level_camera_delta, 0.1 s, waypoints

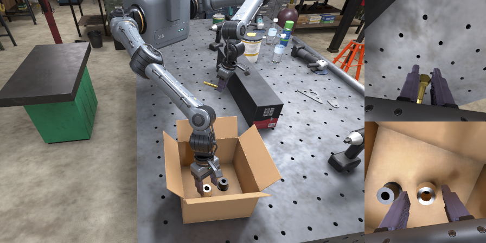R 97 745 469, 14 97 -19, -81 0 -59, 58. L 195 620 944, -14 99 10, -58 0 -81, 23. Base. Camera 811, 0 67 74, 100 0 0

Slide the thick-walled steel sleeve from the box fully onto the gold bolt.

R499529500 L500500500500500500477 B500500500
